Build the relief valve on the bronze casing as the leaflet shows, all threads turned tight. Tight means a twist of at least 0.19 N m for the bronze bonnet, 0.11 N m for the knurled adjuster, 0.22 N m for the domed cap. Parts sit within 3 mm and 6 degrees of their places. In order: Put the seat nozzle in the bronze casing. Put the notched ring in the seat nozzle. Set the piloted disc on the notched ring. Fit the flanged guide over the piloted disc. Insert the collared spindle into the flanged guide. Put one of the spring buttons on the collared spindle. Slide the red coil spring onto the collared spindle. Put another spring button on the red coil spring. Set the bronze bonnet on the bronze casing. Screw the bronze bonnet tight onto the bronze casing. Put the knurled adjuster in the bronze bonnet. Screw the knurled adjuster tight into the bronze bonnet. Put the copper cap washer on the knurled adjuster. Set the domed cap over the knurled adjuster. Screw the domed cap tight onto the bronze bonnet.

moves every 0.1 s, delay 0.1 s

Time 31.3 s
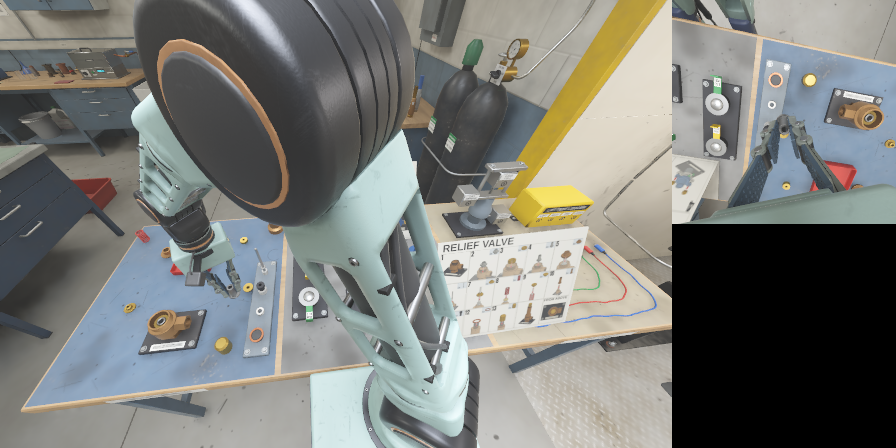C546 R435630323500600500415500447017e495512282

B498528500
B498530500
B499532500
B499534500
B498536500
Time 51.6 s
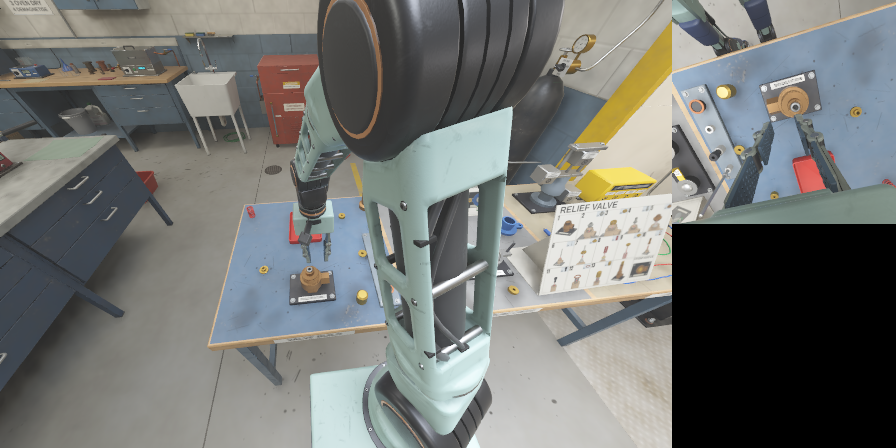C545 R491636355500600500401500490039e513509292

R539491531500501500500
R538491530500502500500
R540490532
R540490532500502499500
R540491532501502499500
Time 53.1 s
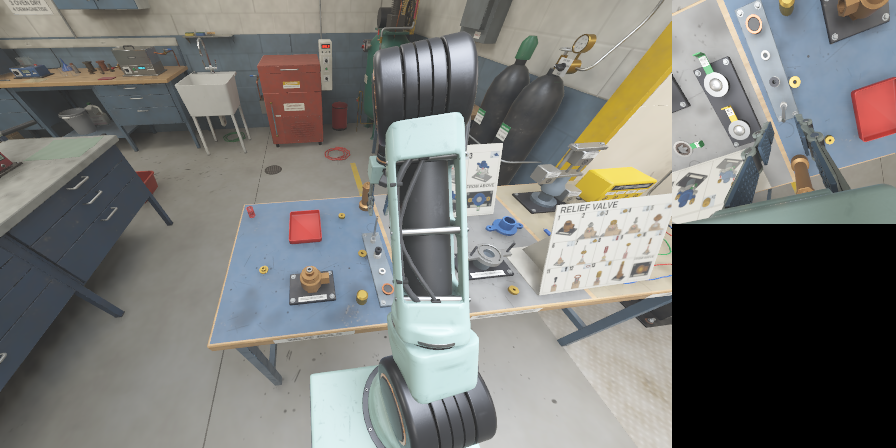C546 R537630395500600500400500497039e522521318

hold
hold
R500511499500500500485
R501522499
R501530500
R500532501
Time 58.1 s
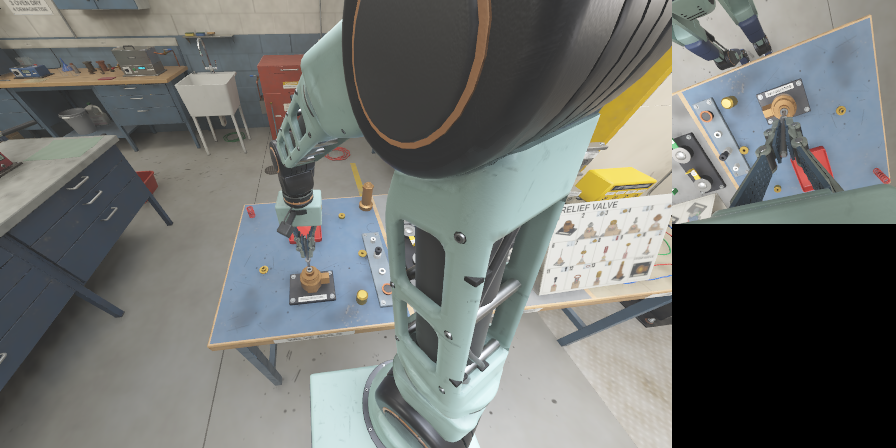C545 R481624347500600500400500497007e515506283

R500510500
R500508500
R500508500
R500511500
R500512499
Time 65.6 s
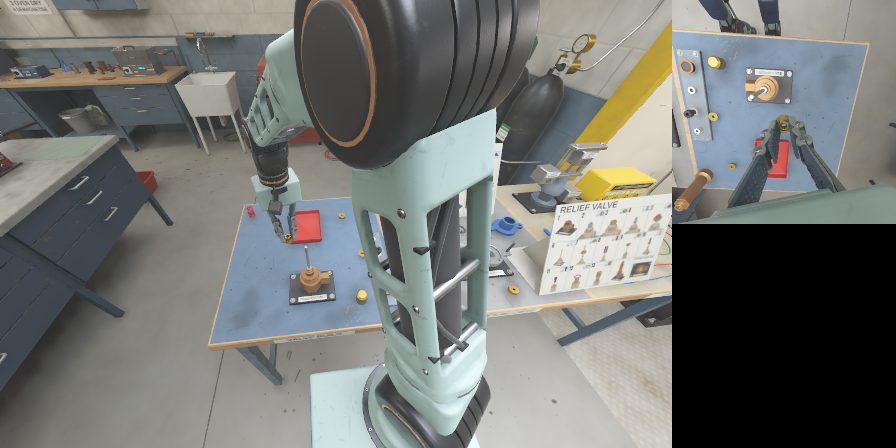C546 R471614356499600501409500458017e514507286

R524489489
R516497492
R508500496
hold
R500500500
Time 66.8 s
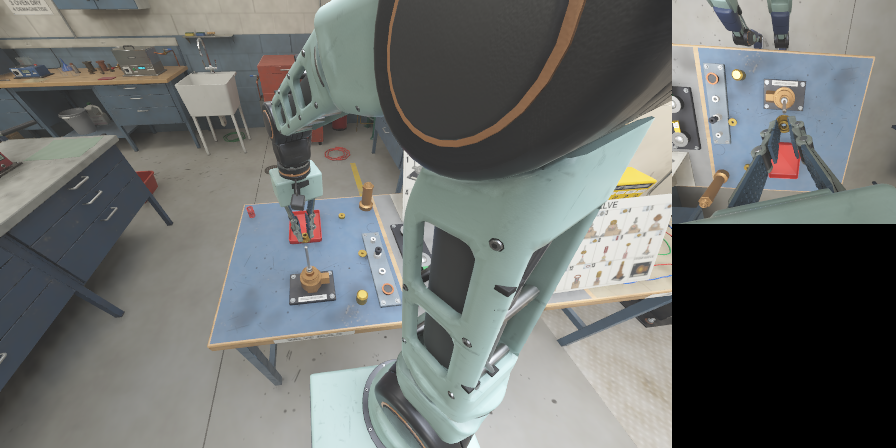C546 R481611349500600500409500458017e520504279

R501506493
R500507497
R500508499
R500509500
R500509501
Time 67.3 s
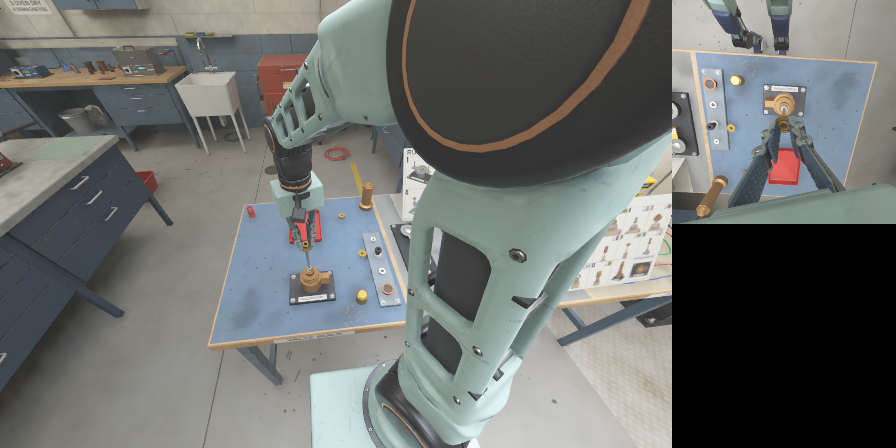C546 R481615347500600500409500458017e519504279

hold
R500501500
hold
hold
R500510500
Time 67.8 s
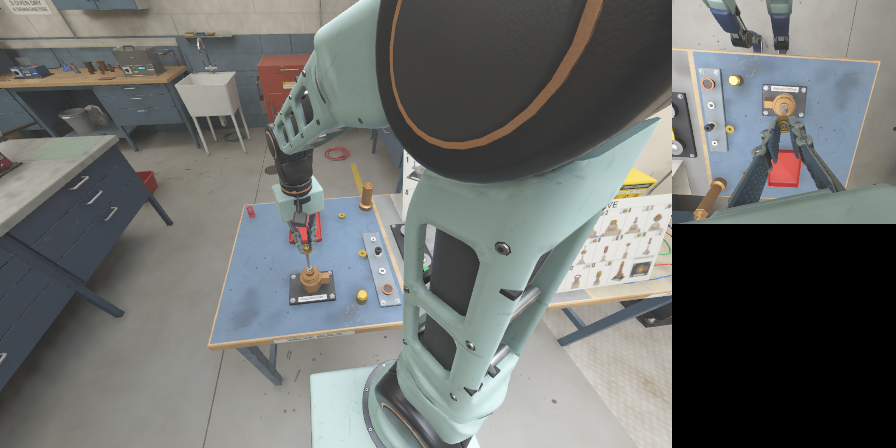C545 R481617347500600500409500458017e519505280

R500520500
R500527500
R500527500
R501527500
R501525500
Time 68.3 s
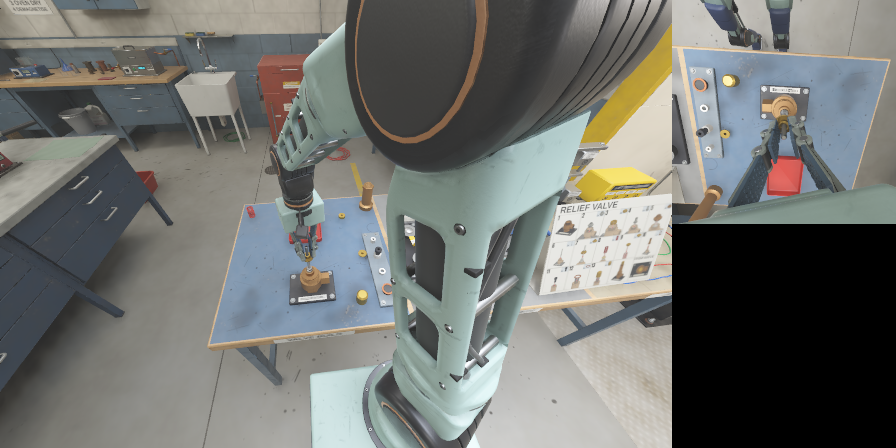C546 R481629347500600500409500458017e514507286

R500521500
R500515500
R500511500e493502503
R501509500
R500506500
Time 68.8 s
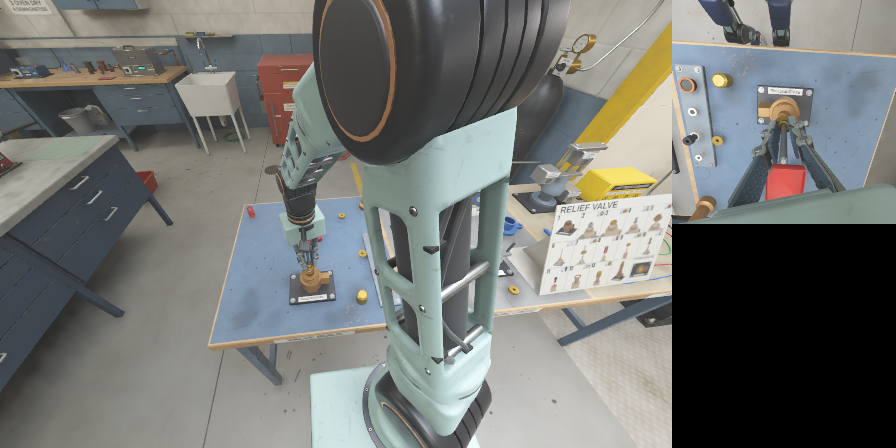C545 R481638347500600500409500458017e510509290

hold
hold
R500502500500500500512
hold
hold
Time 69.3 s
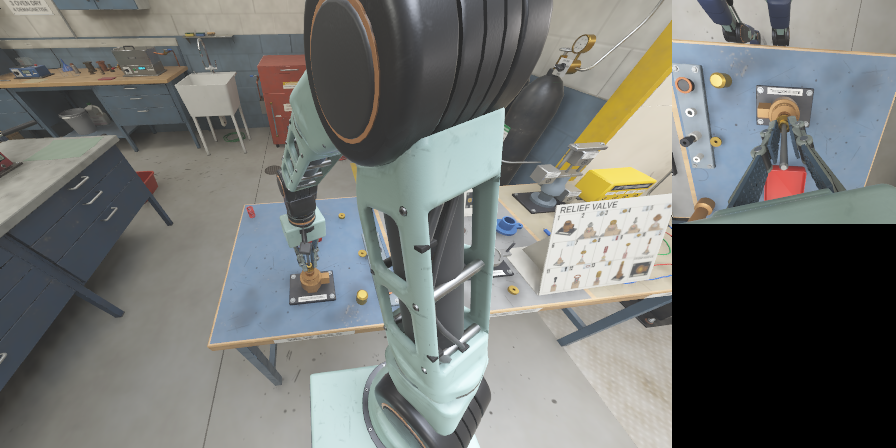C545 R481639347500600500409500458024e510509290

hold
hold
hold
R501492500
R501481500
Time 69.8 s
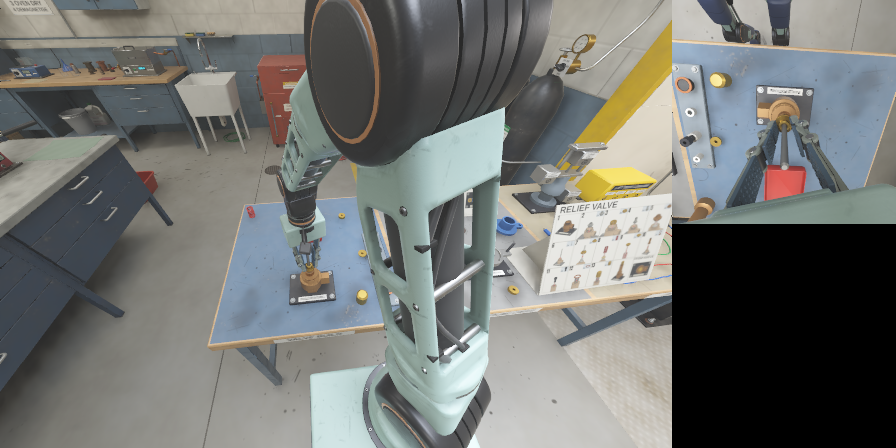C546 R482638347500600500409500458029e511508289

R500468500
R500460499
R499456500
R500457500
R500462500
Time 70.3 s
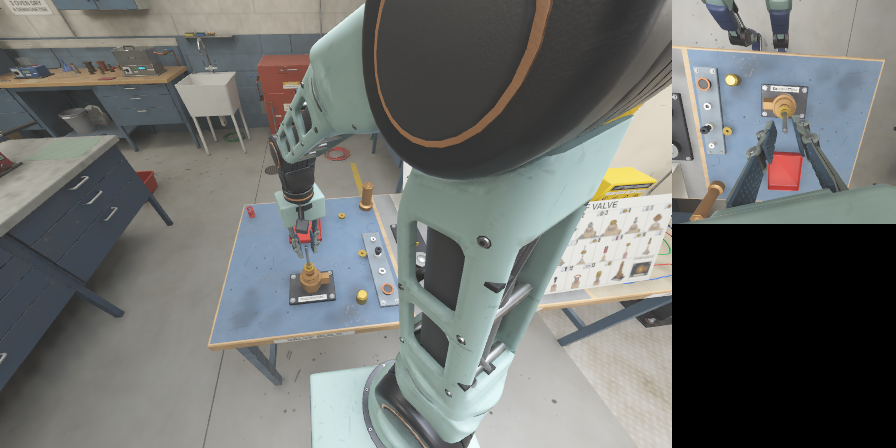C545 R481617347500600500409500458029e519504279

R500469500
R499478500
R499485500
R500492500
hold
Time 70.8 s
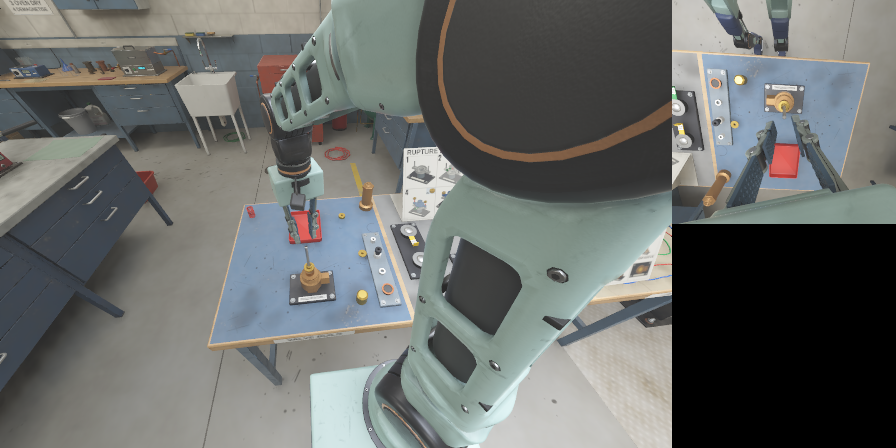C545 R481605347500600500409500458029e522504276

hold
hold
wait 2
B503503500
B507510500
B512517500
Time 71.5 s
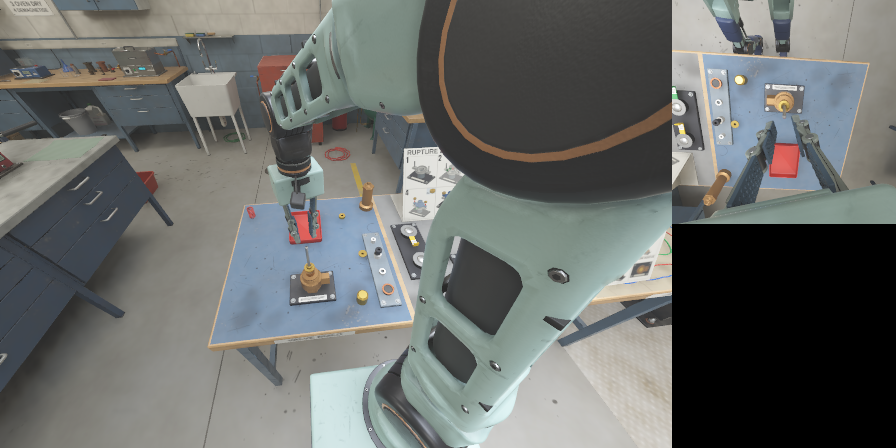C545 R481605347500600500409500458029e522504276

B517523499
B521528499
B522532499
B524534500
B524533500
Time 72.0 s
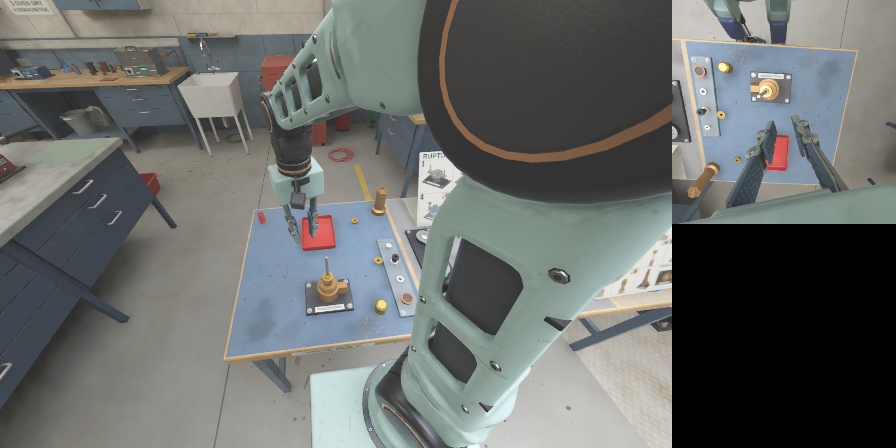C545 R481605347500600500409500458029e522504276

B523532500
B521530499
B519526499
B515520499
B510514500
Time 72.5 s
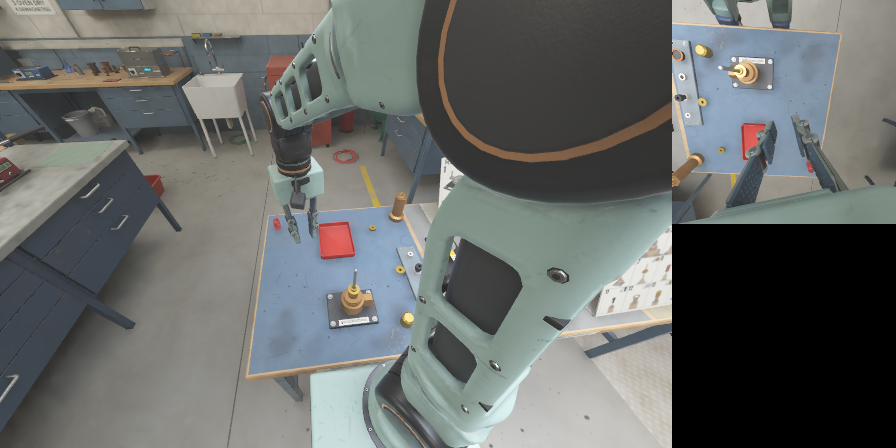C546 R482606347500600500409500458029e523504276

B505507500
hold
hold
hold
hold
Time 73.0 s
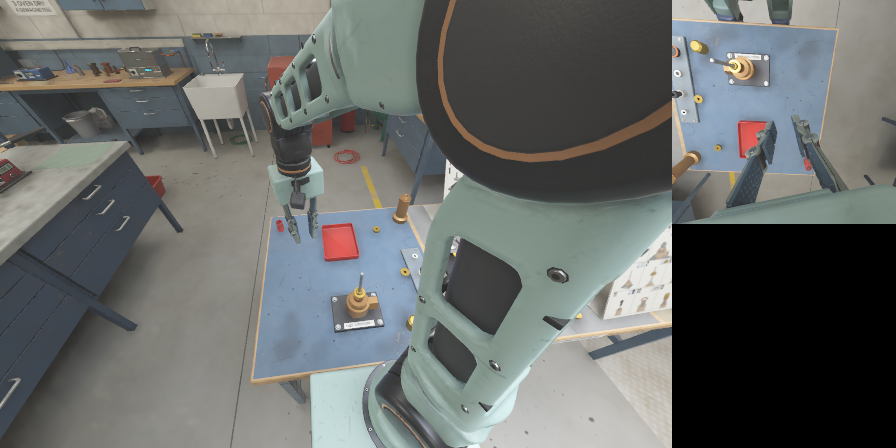C545 R481605347500600500409500458029e522504276

R499501502500500500523
R495506509
R490513518500501500500
R484521528
R479525536500502500500
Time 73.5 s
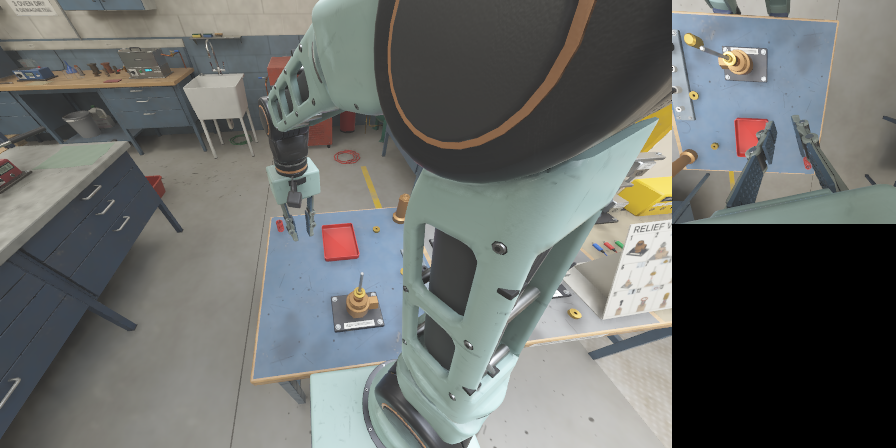C545 R477610354500600500409500459031e516506284

R477528541
R476529542501502500500
R476529542501502501500
R476529542501502501500
R477528542501502501500
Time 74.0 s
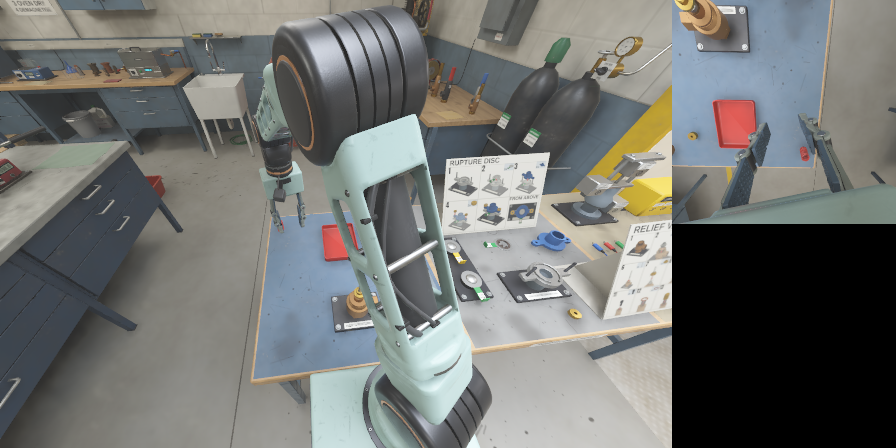C546 R465626376501600499407500462052e500519306

R476529542501502501500
R477529542501502501500
R476529542501503501500
R476528542
R477527540502502500500
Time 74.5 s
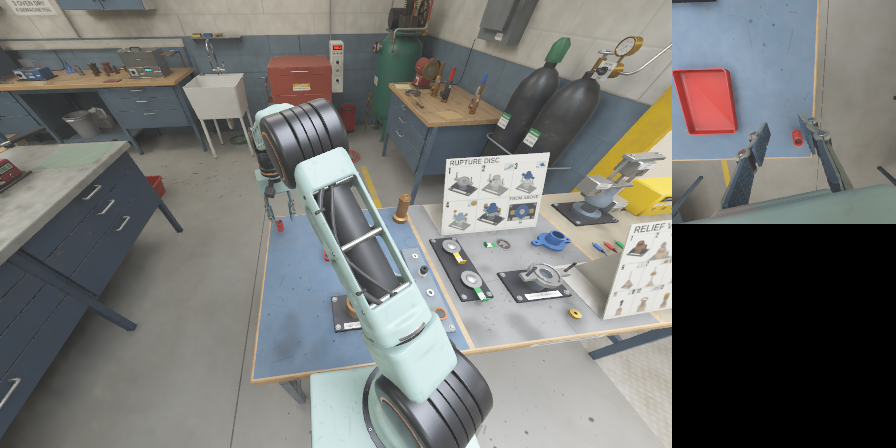C546 R452641399500600499406500466052e489542326

R480525537502502500500
R483521531501502501500
R488515523
R492510514
R495504507
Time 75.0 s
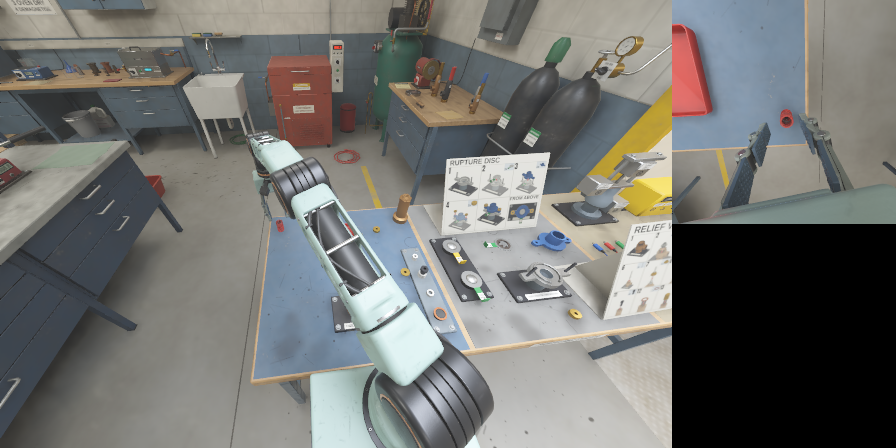C546 R444651413500600499405500468052e485567337

hold
hold
hold
hold
R500510500500500500492
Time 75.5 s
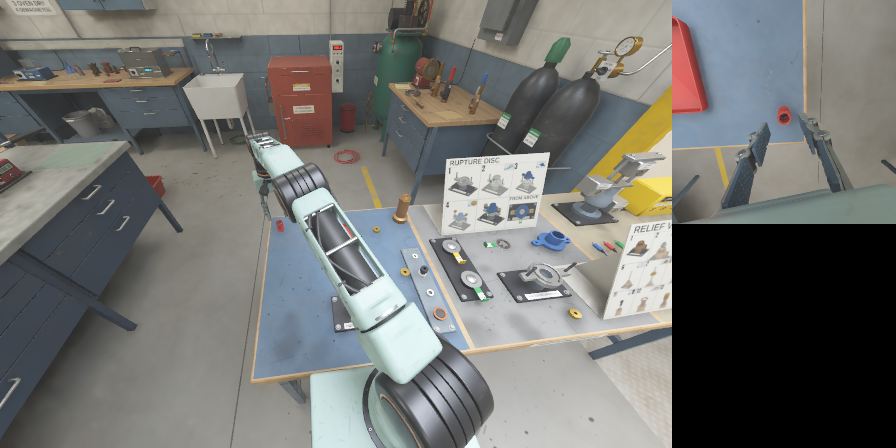C546 R444652414500600500405500468052e485568338

R500520500
R500525500
R499523501
R500519500
R500517500
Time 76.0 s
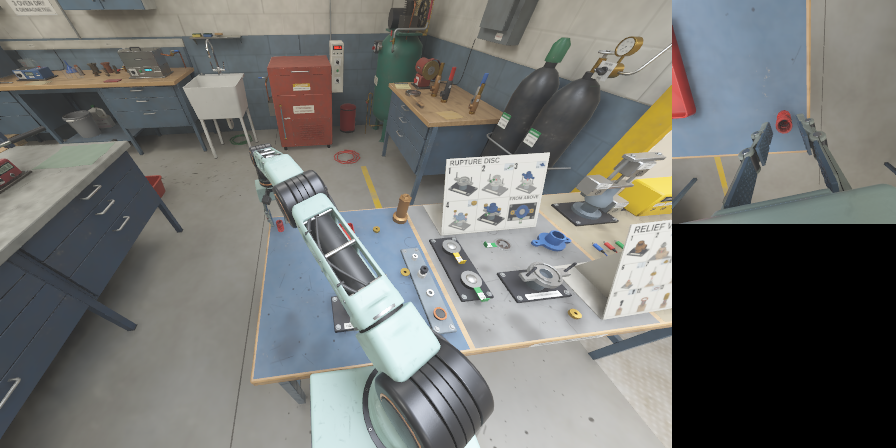C546 R444663414500600500405500468044e484573339

R500510500
hold
hold
R500500500500500500472
hold
hold
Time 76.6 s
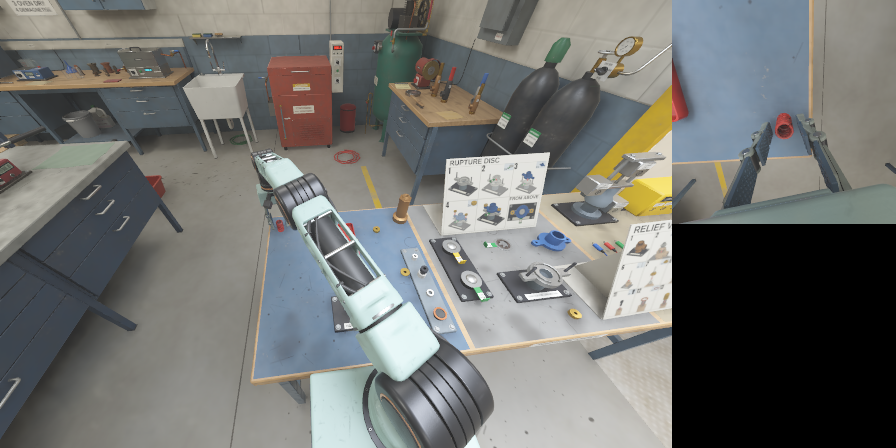C545 R444666414500600500405500468041e484575339

hold
hold
hold
hold
hold
R500492497
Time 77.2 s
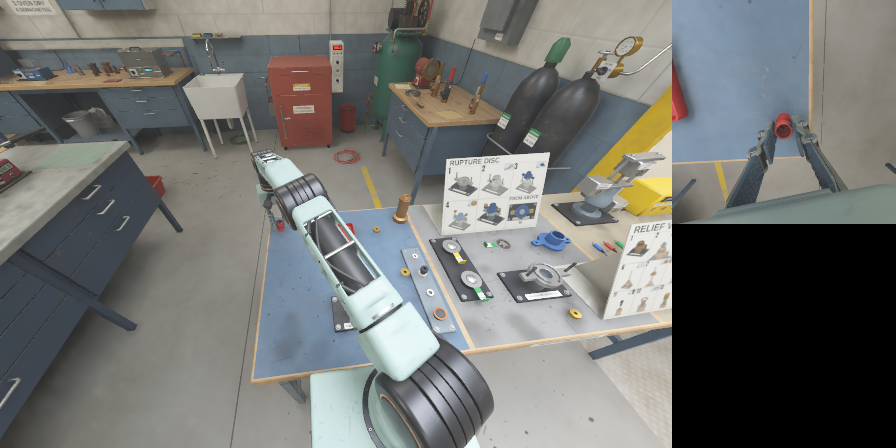C546 R444666414500600500405500468027e484575339

R500485492
R500480480
R502480468
R502477459
R503477455e498450467
